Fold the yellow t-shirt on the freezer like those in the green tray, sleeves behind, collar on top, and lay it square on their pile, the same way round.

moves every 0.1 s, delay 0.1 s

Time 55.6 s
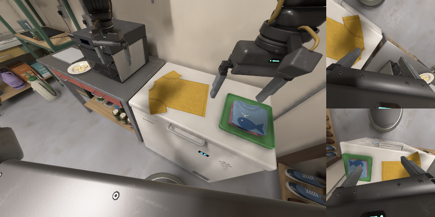C552 R550553298500600500401500513110e610483276 L448567366500600500401500513110e415491312

hold
B505500495
B518500482
B535499465
R503502505 L504502506 B546498452
B550498449
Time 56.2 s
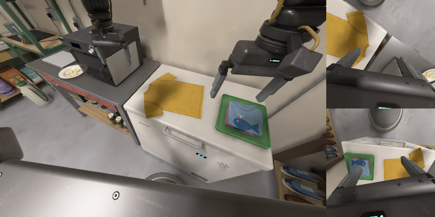C552 R550553298500600501401500513110e609484277 L448566366501600501401500513110e413491310

L504502504 B544498456
B530499471
B513500486
L494495490
R495497491 L494496490
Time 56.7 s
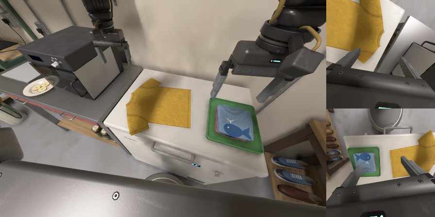C553 R550554297499600499401500513110e609483272 L448568365499600499401500513110e414491309

hold
hold
hold
hold
hold
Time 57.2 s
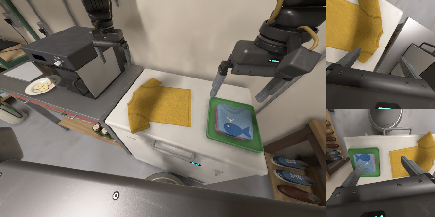C553 R550554298500600500401500513110e609483274 L448568365500600500401500513110e414491311

hold
hold
hold
hold
R499502502500502500500 L502501497500502500500
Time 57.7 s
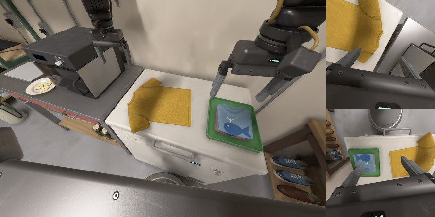C552 R550553298500600500401500513110e610483276 L448567366500600500401500513110e414491312

R497503502500504500495e497497499 L504501491500504500495
R496505504500507500500e495496499 L507503486500507500500
R495508507500509500490e494496500 L510506484500509500490
R495511510500512500500e492497503 L513509481500512500500
R494514512500514500493e490497504 L515510478500514500494
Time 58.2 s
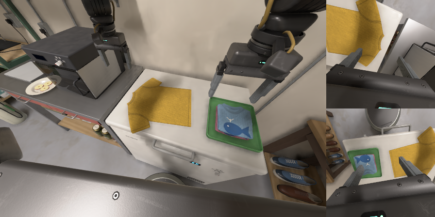C552 R549556301500600500403500523100e608482276 L451569361500600500403500522100e413491312

R492516513500516500500e490501509 L517512473500516500500
R491519513500518500494 L518514471500518500494
R491520514501519500500 L517515471499519500500
R492523514501520500494 L517517472499520499493
R493523514500519500500 L516518474499520499500
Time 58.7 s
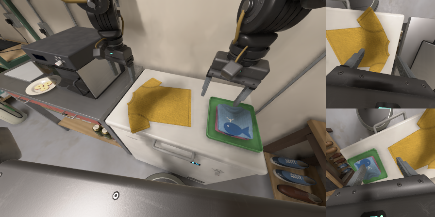C552 R545565307500600500413500549081e603484281 L459575348499600500413499549082e411491311

R493524513500519500493 L516519475500520499494
R493524512500519500500 L514519476500519500500
R493525511500520500494 L513519477500519500494e506503504
R493525511500520500500 L511520479500520500500e507503505
R494526511501520500493 L511520481500520500494
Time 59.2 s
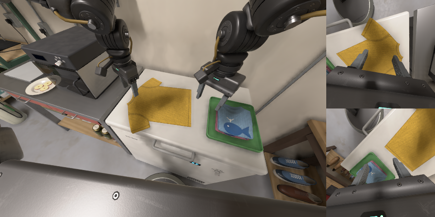C552 R541576313500600499433501574068e599491291 L466584336500600500433500574069e411493313

R494526511501519500500 L509521482499520500500
R494527510501519500494 L508522484499519500493
R494527510500519501500 L507522486500519500500
R495528509500520501493e493518514 L506522487500520500494
R495528508500520500500 L504523488500520500500
